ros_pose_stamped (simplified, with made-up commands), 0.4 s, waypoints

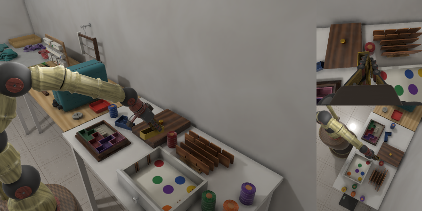R 633 -152 159, 51 -8 -86, -14 -99 1, 2. Base. Camera -39 -839 880, 60 60 -52, 68 -73 -6
pose: {position: {x: 0.6329, y: -0.1525, z: 0.1594}, orientation: {x: 0.961, y: -0.064, z: 0.267, w: 0.023}}
gripper: {position: 0.0017}
base: {forward: 0.0000, left: 0.0000, turn_left: 0.000}

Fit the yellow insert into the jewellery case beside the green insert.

pose: {position: {x: 0.5994, y: -0.0032, z: 0.1602}, orientation: {x: 0.962, y: -0.058, z: 0.266, w: 0.022}}
gripper: {position: 0.0000}
base: {forward: 0.0002, left: 0.0002, turn_left: 0.000}
